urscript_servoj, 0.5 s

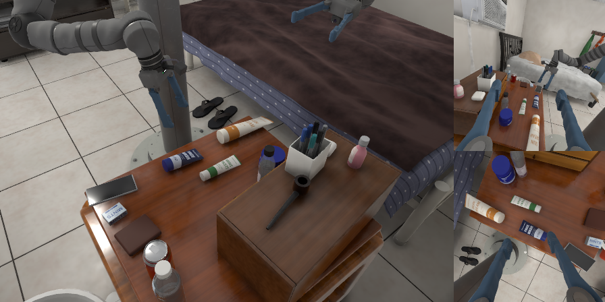R joints 28 32 -49 109 75 -104 42, 463 -114 218, 15 21 -97, 69 -72 -5, 81. L joints 9 62 -19 86 -55 80 -116, 491 318 413, 27 -95 -14, -96 -28 6, 124. Camera 1197 -306 812, -63 31 -71, 43 90 1
servoj([0.4829, 0.5620, -0.8610, 1.8955, 1.3171, -1.8125, 0.7259]) # right
rq_move(88) # right
servoj([0.1511, 1.0770, -0.3301, 1.5042, -0.9668, 1.3939, -2.0284]) # left
rq_move(0) # left

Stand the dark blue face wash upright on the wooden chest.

servoj([0.6591, 0.3020, -1.2196, 1.6036, 1.2463, -2.1842, 0.4642]) # right
rq_move(95) # right
servoj([0.1499, 1.0774, -0.3293, 1.5045, -0.9661, 1.3931, -2.0286]) # left
